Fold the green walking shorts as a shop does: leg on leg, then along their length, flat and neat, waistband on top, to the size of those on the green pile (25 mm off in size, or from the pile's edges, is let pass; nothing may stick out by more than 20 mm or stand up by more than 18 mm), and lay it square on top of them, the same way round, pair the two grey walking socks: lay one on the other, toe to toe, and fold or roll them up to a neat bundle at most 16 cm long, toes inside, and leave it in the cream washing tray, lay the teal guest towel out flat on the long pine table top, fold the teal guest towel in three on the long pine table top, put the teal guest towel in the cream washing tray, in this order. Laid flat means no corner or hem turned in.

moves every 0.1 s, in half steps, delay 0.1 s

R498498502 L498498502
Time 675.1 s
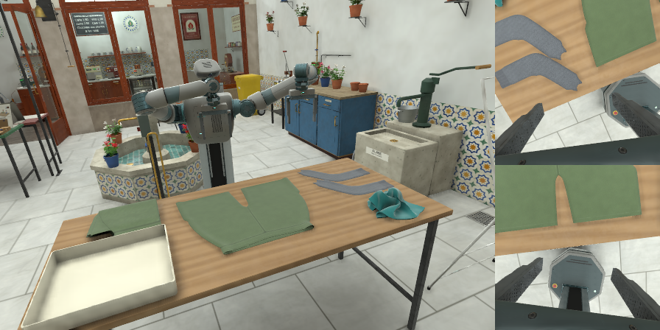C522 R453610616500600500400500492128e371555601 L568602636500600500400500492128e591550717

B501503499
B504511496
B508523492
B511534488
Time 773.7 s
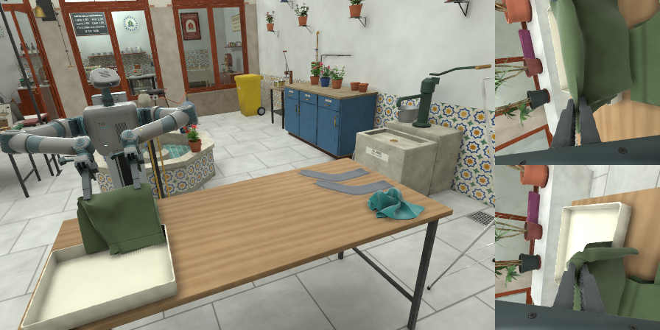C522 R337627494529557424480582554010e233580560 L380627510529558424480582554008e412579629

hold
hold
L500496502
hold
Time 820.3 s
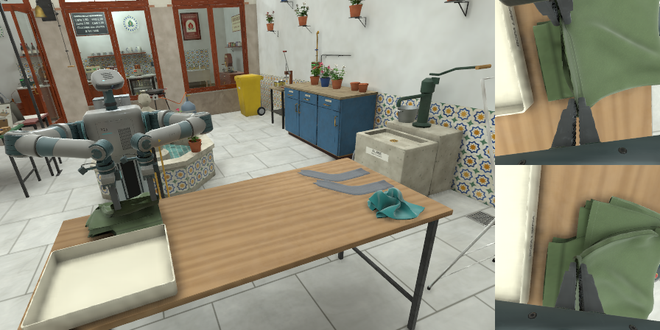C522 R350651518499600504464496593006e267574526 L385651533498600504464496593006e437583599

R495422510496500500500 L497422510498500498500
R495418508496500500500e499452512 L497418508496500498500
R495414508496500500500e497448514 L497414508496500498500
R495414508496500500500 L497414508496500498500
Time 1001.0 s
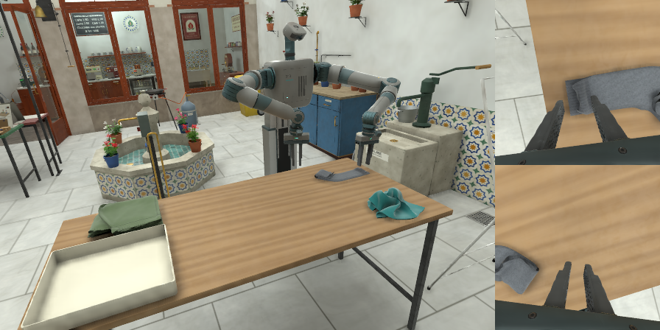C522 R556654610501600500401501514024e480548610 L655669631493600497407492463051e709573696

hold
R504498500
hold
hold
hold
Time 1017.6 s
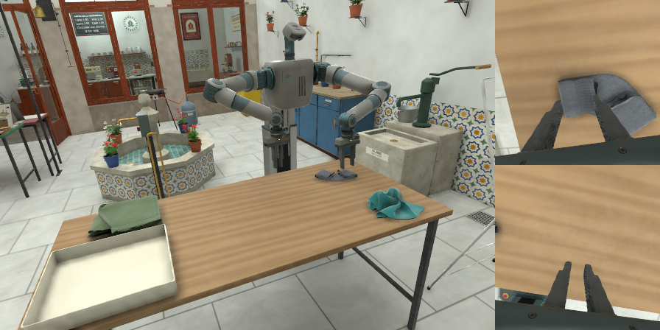C522 R531654608501600500407501463024e455548621 L629666620504600501407504464056e686574672

L523498510489500531500
L513498507
hold
hold
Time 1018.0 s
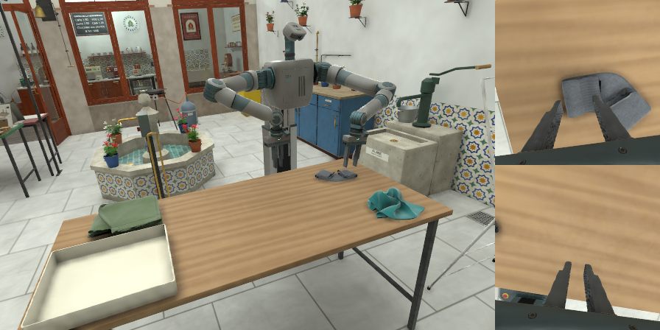C522 R531654608501600500407501463024e455549622 L633666622488599495408487464056e698577684

hold
hold
L506514505498500500484e500504502
L509528507498500502500e501512506
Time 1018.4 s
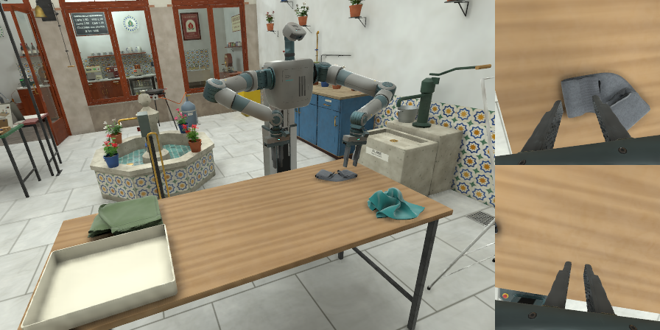C522 R531654608501600500407501463024e455549621 L633666622487599495408486464056e698577684

L513542509
L515546509
L511542509500498502500
L506532505
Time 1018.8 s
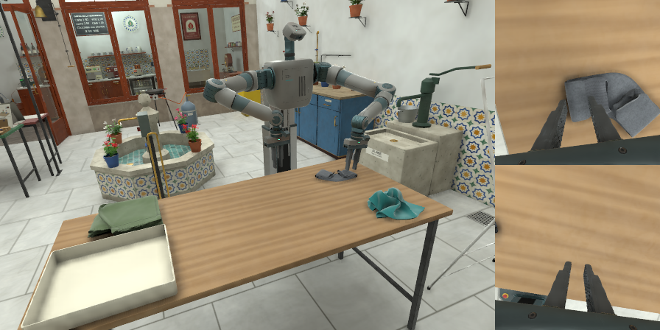C522 R531654608501600500407501463024e455549621 L634671623487599495408486464040e699579686

L502526504
L500524502
L500522502
L500520502
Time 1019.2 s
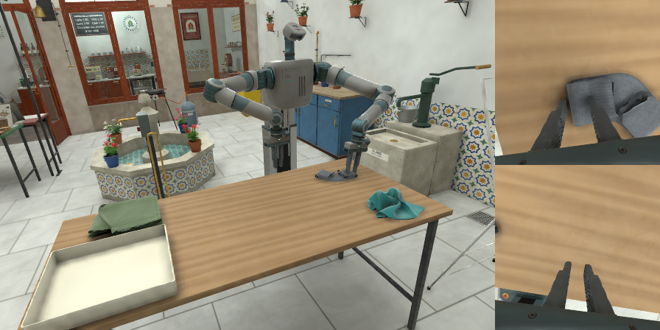C522 R531654608501600500407501463024e455549621 L635677623486599495408485463040e699582687

L502514502
hold
hold
hold
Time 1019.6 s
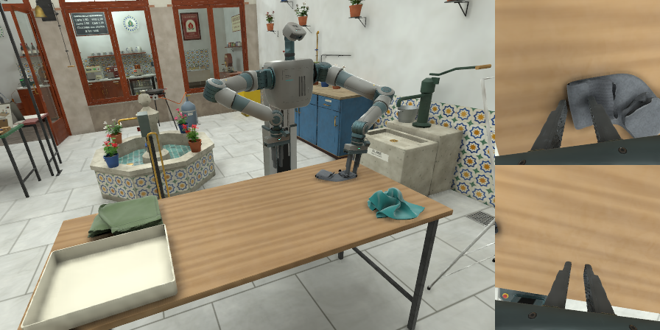C522 R531654608501600500407501463024e455549621 L635679623486599494408485463040e698584687

L500504502
L500504502500500500496
hold
L498504502500500500496
L498502502
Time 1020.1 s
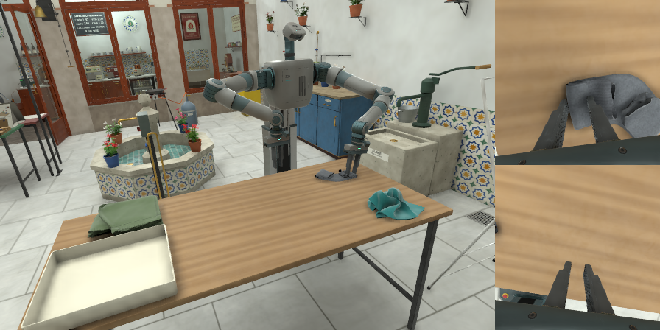C522 R531654608501600500407501463024e455549621 L635679623486599494408484463036e698584687

L496502502500500498495
L496502502
L496504502500500498496
L496502502
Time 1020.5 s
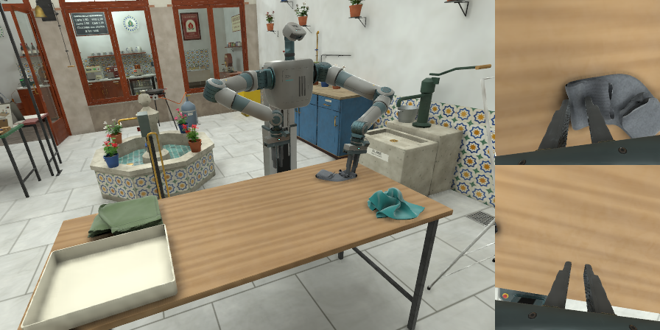C522 R531654608501600500407501463024e455549621 L634679622486599494408484464028e697584686

L496504502500500500495
L494502501
L494504501500500500495
L494502501
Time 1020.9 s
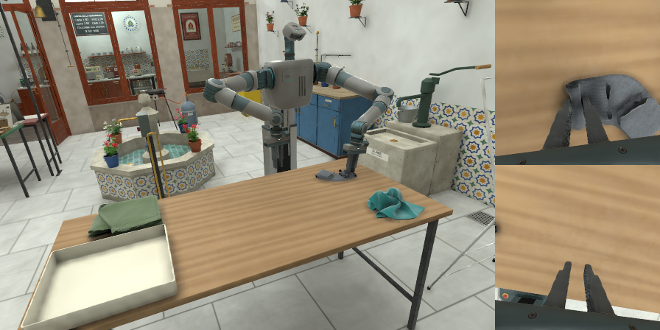C522 R531654608501600500407501463024e455549621 L633679622486599494408484464020e697584686

L494504501500500500495
L494502501
L494504499
L496504502502500500493
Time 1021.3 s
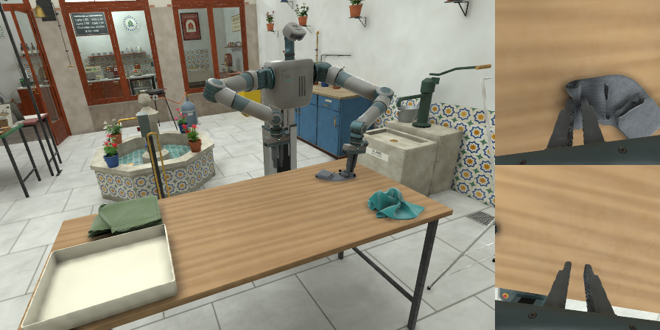C522 R531654608501600500407501463024e455549621 L632679622486599494408484464013e697584686

L498504502502500500493
hold
hold
hold
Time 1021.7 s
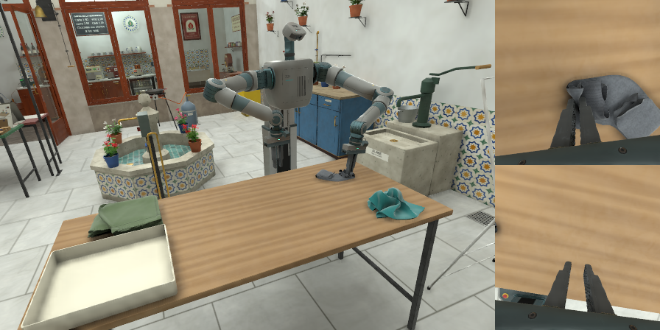C522 R531654608501600500407501463024e455549621 L632678622485599494408484463008e696584685

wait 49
L498500504496500498500
L498494504492500495500
L496488504491502493500
L496484504491502491500e501486494
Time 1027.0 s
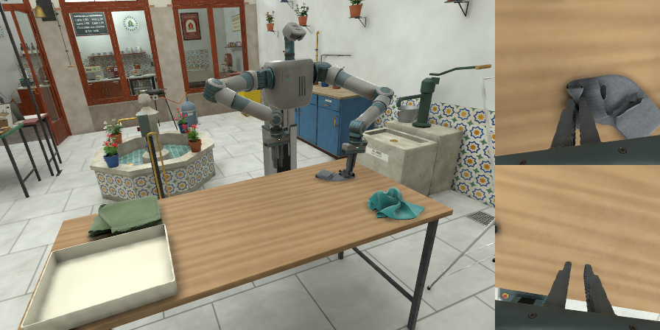C522 R531654608501600500407501463024e455549621 L632678622487599492408485464007e696584685

L496480504491502491500e501484494
L496478504489502491500e501484494
L494476501487502491500
L490474503485504489500
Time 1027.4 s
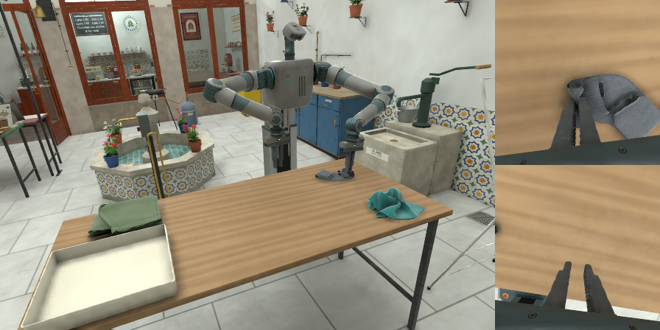C522 R531654608501600500407501463024e455548621 L631675622491599487407487466007e697582685

L488472505485506487500
L484470505483506486500
L484470503483508486500
L484470503481508486500
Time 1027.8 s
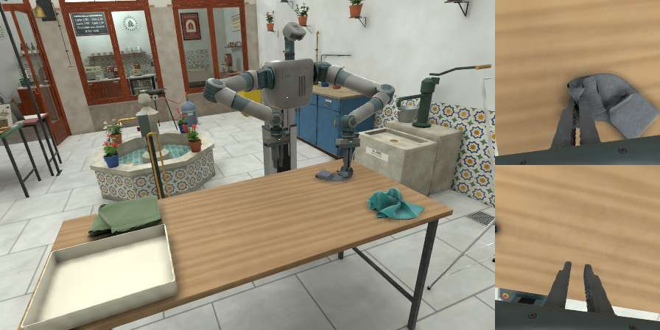C522 R531654608501600500407501463024e455548621 L629671622498598479405491469007e697580684

L482472504481510484500
L477474506481512482500
L473474506483516482500
L471476506483518482500
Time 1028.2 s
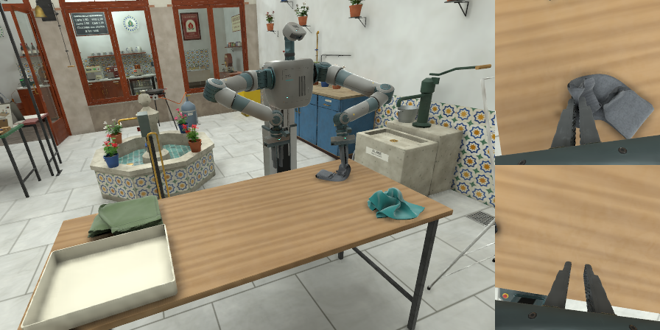C522 R531654608501600500407501463024e455548621 L626667622504595470403496474007e695579682

L471476506484518480500e472490471
L471478507484518480500e469490469
L467480505486518481500
L467486507490520481500
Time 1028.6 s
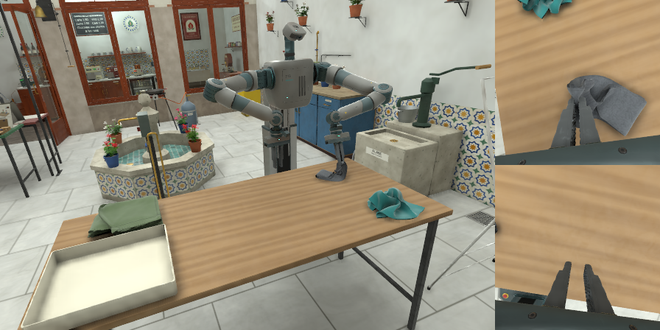C522 R531654608501600500407501463024e455548621 L621663623511591460401505485007e691578678

L465488507492522479500
L465490507494522479500
L463490507494522479500
L463492507494522479500
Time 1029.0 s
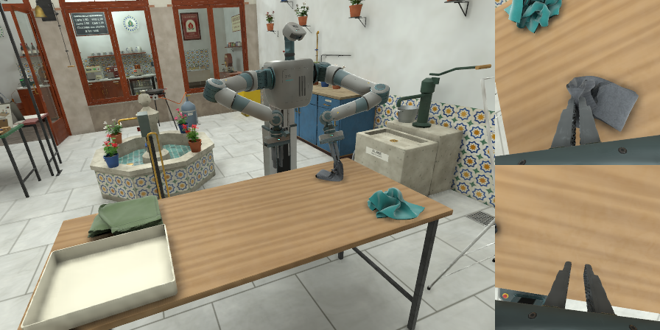C522 R531654608501600500407501463024e455548621 L615661623516588454401515496007e685577673

L463496507498522480500
L463500507500522478500
L465504507504522478500
L465506507504522478500e441490465
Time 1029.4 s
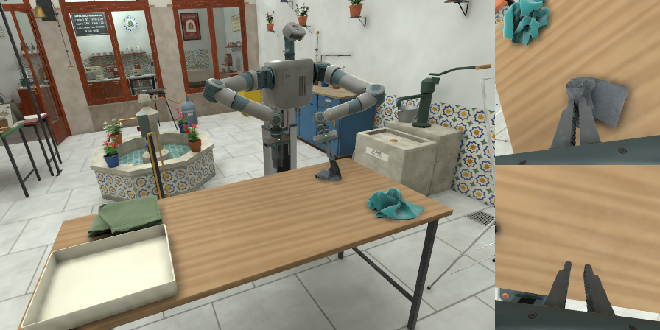C522 R531654608501600500407501463024e455548621 L609661624520585451404527507007e677577667

L465506507506522478500
L465506507506520478500
L467508505508518479500
L471512506512516477500
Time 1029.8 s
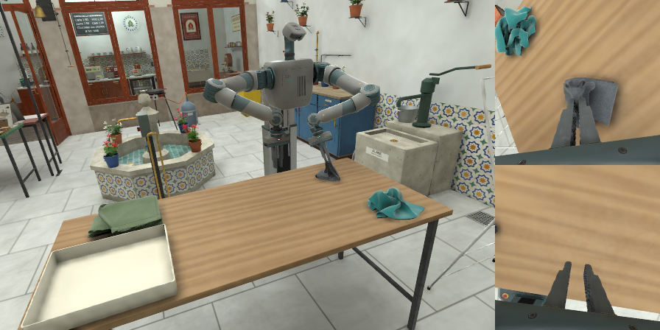C522 R531654608501600500407501463024e455549621 L604662625524584451409537519007e668575662

L473514506514516477500
L473516506514516477500
L473516506514516477500
L473516506514514477500
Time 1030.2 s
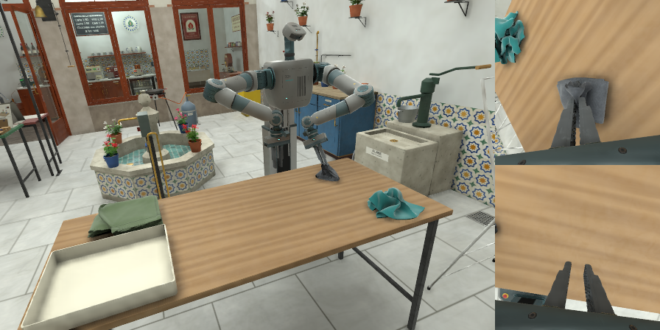C522 R531654608501600500407501463024e455549621 L599665625531584455417547530007e658575658

L475516506516512477500
L477518506518510478500e431502484
L481520506518508478500e431504486
L482520504518506478500
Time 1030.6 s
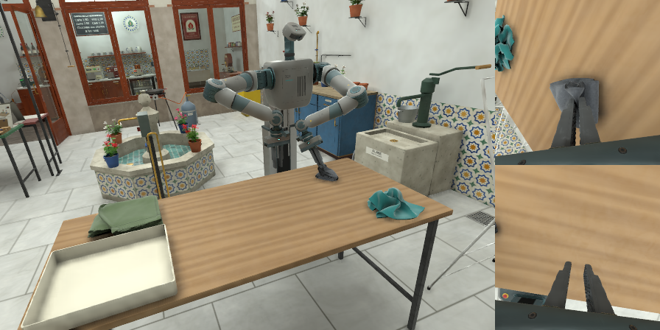C522 R531654608501600500407501463024e456548621 L595668626538583460425553540007e648575655

L486518505516504479500
L490514503513502485500
L496510504509500491500
hold
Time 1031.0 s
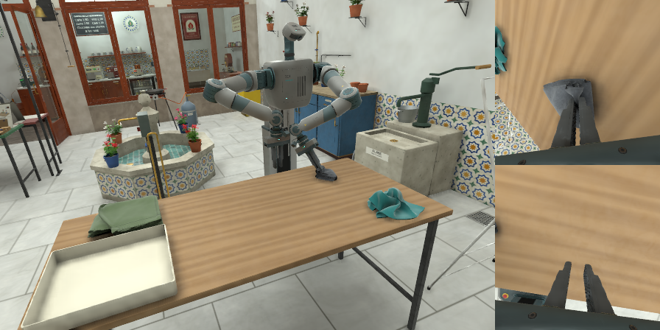C522 R531654608501600500407501463024e456549621 L593671626546582466432557546007e638577653

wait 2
L500498502
hold
L502496502500500500509
L504494500
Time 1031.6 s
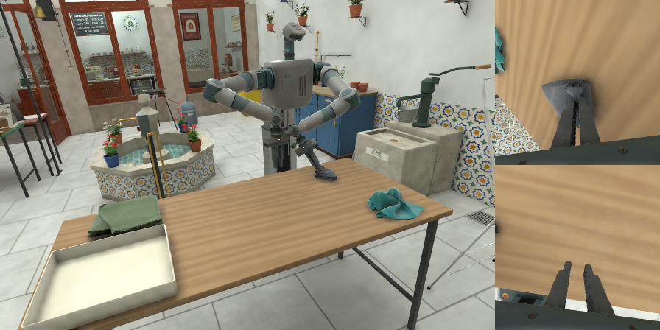C522 R531654608501600500407501463024e456548621 L593672626547582467433557547007e636577653

L508492497500500500508
L510492495
L508492497
L506494499
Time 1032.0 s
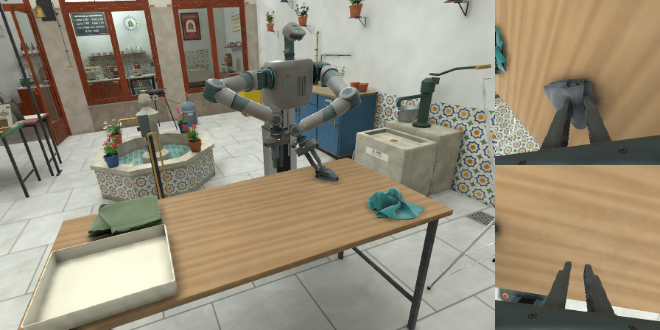C522 R531654608501600500407501463024e456548621 L594671626547582468433557547024e637577653

hold
hold
hold
L495494508
L489490511
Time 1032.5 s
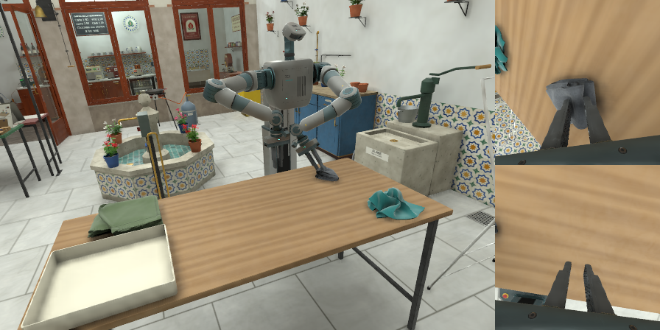C522 R531654608501600500407501463024e456548621 L594670625547582468433557547024e637576653

L481486514
L479484514
L478484516
L478482516
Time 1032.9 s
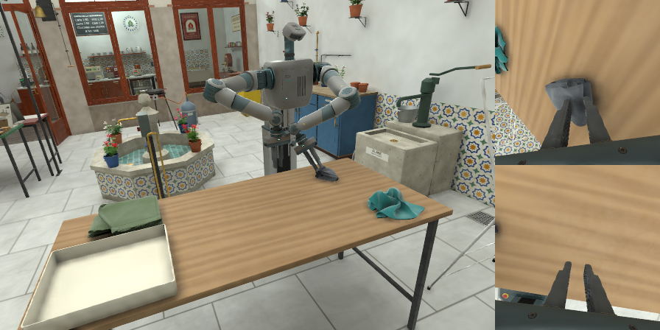C522 R531654608501600500407501463024e456548621 L591669627547582468433557547024e636576653

L482472517
L484458517
L488448517e495466492
L491446515e495464492
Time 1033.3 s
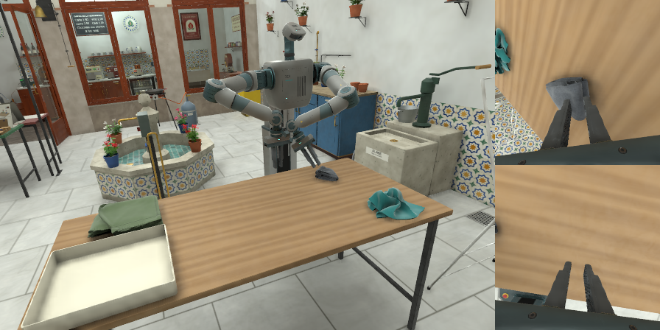C522 R531654608501600500407501463024e456548621 L589665629547582467433557547024e634575652

L495460512e497472494
Le498488498
hold
hold
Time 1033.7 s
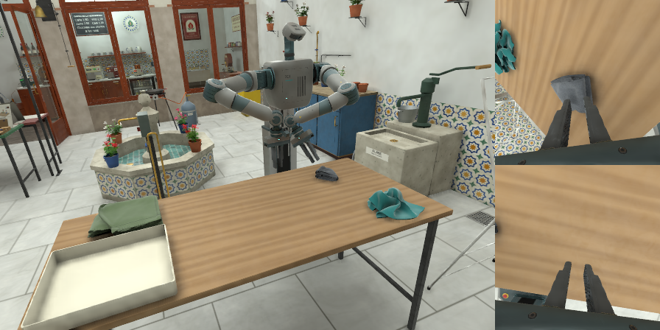C522 R531654608501600500407501463024e456549621 L587658631547582467433557547024e634570651

hold
hold
R510498505500494500540 L537490507501488510500
R520498506500490500500 L573482511502476520500
R530498507498486500500 L607476514506466529500
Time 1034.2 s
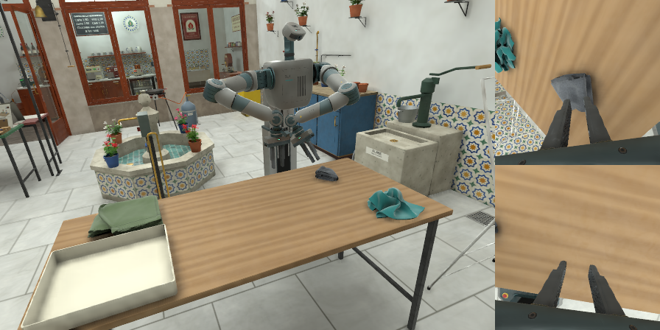C522 R531654608501600501407501462057e456548621 L589658631547583469430556545024e635570652

R536498507498486502500 L619474515505462531500
R536498507498484502500 L621474515507460533500e664480551
R534498507500484500500 L619474515507460533500
R532498507500484500500 L617472514507460533500
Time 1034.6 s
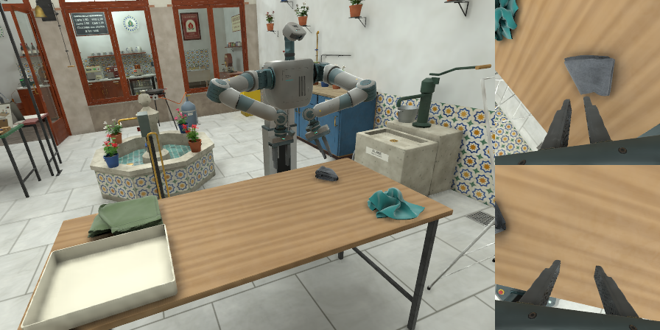C522 R536654609500600500411500455064e460549619 L608654633537591480414541531024e660568657

R535498509500484500540 L617472514505462531500
R561500513500482500540e559498471 L614478510504464526500
R589502520500478500527e588504462 L612486506502466522500
R612504526500476500500e613506454 L608490502502466518500
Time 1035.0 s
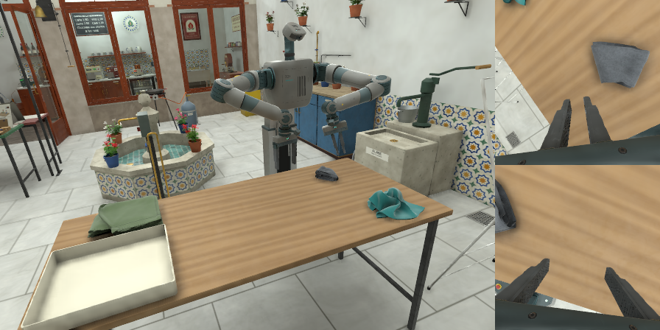C522 R543654610500600500415500447105e466549616 L626650634524596490404526513024e684565669

R620506529500476500500e622508457 L606494499503468516500
R624504529500476500500 L605492497503468516500
R624504529500476498500 L604494499503468516500
R624504529500476498500 L602492499503468516500
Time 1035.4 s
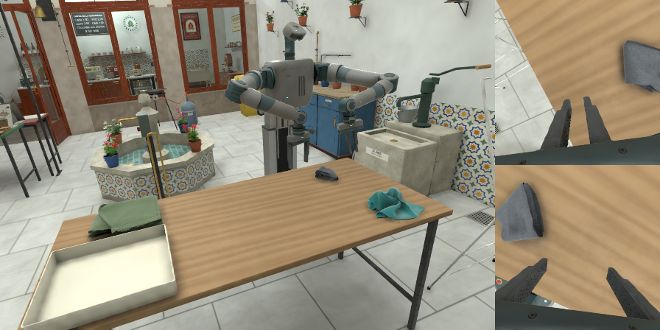C522 R559655613500600500422500437112e484549609 L641649634517598494402517498024e699564682

R624506529500476498500 L604492499501468514500
R624506531500476500500 L603492497501468514500e554490569
R622506529498474500500 L603492497501468514500
R622504529498474498500e627510499 L603492497503470516500
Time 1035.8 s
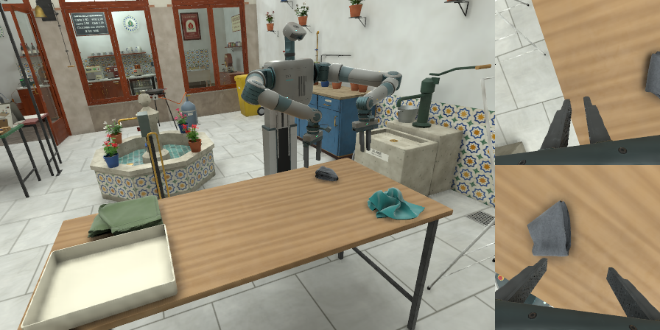C522 R579656617500600501431500427112e503552606 L657649633509600498402509480024e710563694

R616504528498476498500 L597492499503470514500
R584504522500484498500 L570492498501478510500
R547500512 L540492500
hold
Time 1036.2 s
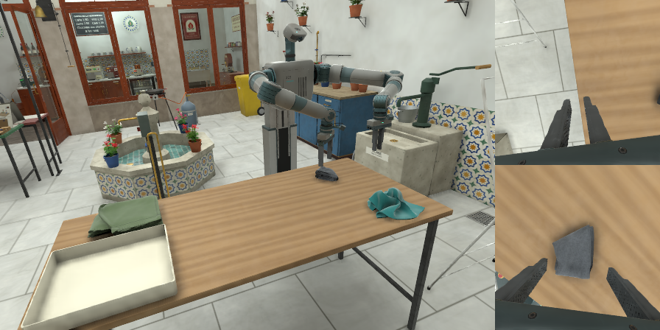C522 R599657622500600500442500419112e522553606 L674648633501600500407501464024e716563703

hold
hold
hold
hold
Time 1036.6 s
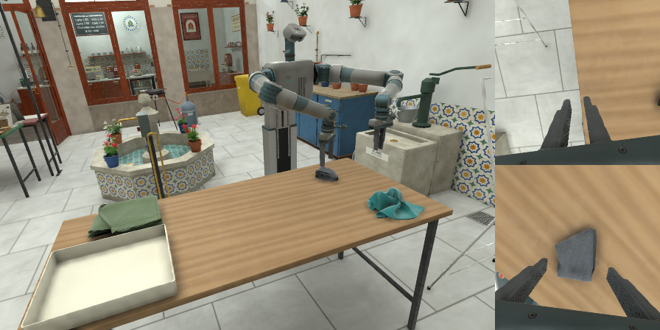C522 R600657622500600500442500418112e524554606 L674647632501600500407500463024e717563705

L498500502
R498500500
hold
L496498500
Le495492492
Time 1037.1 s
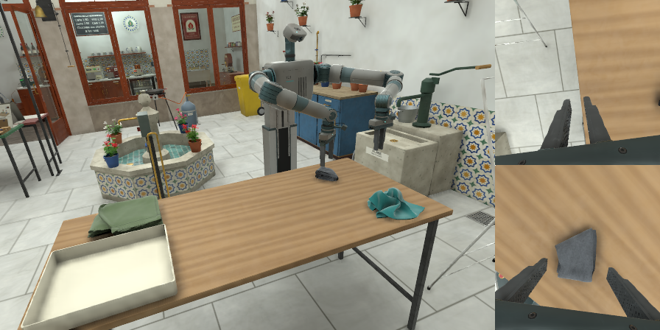C522 R600657622500600500442500418112e524554606 L675648633501600500407501463024e717563705

hold
hold
hold
R496522504
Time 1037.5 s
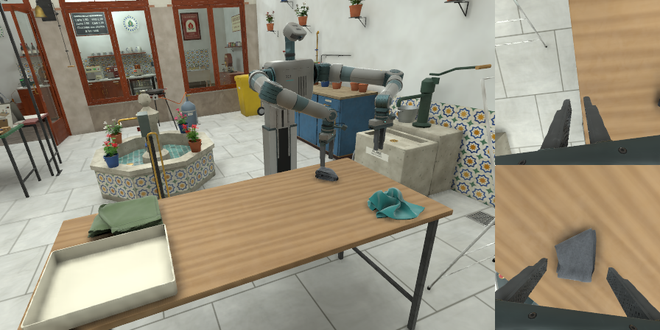C522 R600657622500600500442500418112e524553606 L674647632501600500407501463024e717562704

R496544504
R495564506
R495568506
R495570506
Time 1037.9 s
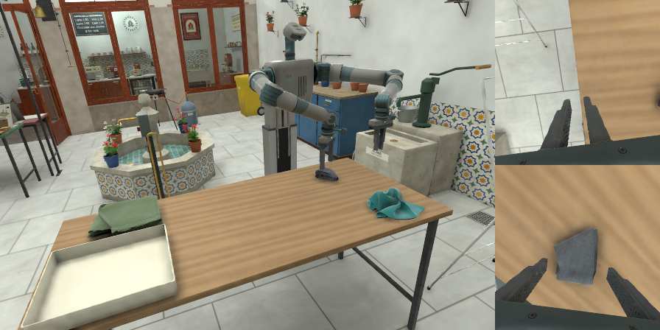C522 R600663622500600500442500418112e525557606 L674648632501600500407501463024e717562704

R495568506
R495556506
R496540504
R498526502
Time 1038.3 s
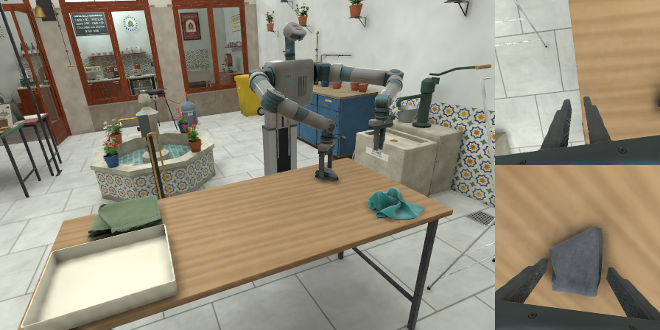C522 R599674623500600501442501418112e526565607 L674648632501600500407501463024e717562704

R498520502
R498520502
R498518502
R498512500
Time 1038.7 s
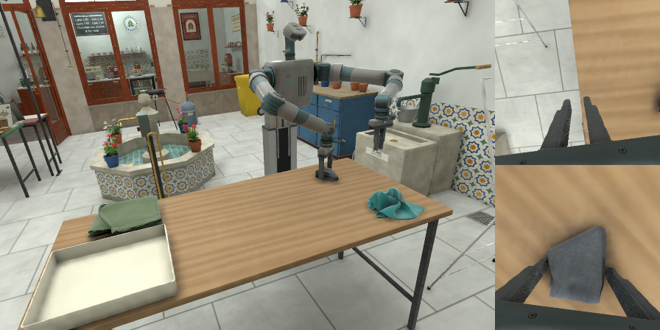C522 R599678623500600500442501418112e527568608 L674648632501600500407501463024e717562704

R498506500
hold
hold
hold
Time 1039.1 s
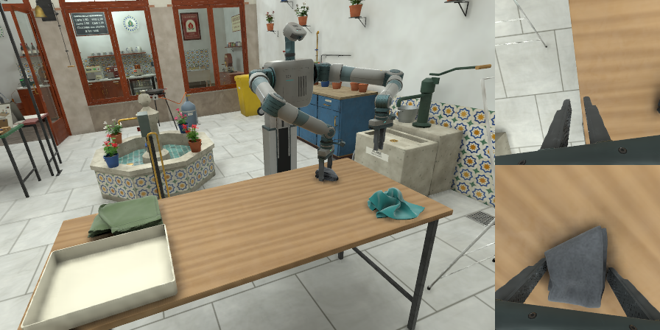C522 R599680623500600500442500418112e527569608 L674648632501600500407501463024e717562704

R498498502500500500490
hold
hold
hold
R498498502500500500492
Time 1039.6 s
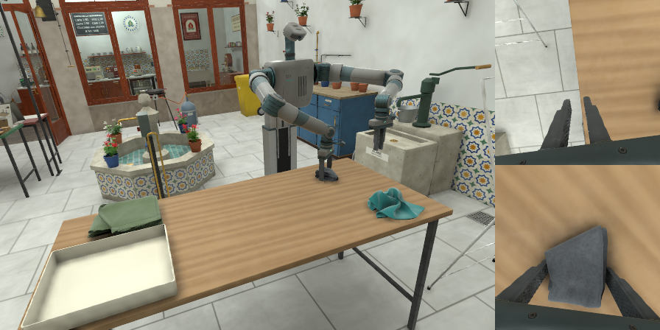C522 R599680623500600500442500418102e527569608 L674648632501600500407501463024e717562704

hold
R498498502500500500494
hold
R498498500498500500493
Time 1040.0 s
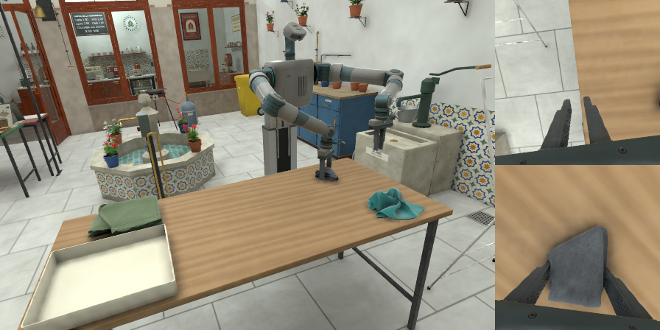C522 R599680623500600500442500418088e527569608 L674648632501600500407501463024e717562704

hold
hold
hold
hold
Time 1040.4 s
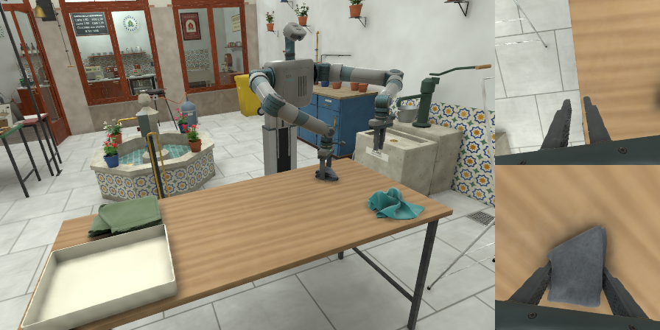C522 R599680623500600500442500418081e527569608 L674648632501600500407501463024e717562704

R498498502500500500495
hold
hold
hold
R498500502500500500493
